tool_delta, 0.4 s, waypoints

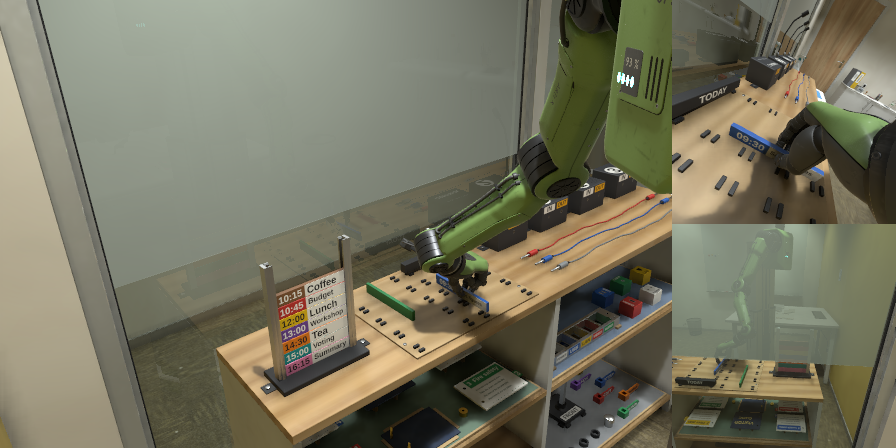R 238 674 1102, 6 97 25, 81 -19 56, 3, tips 15 37 124, 23 56 125, 6 55 125, -10 40 63. Base. Camera 698, -3 41 91, 100 7 0

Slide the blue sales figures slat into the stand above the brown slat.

R505504476494500499497t501512496i499494498m500494497r500500496 B500500500
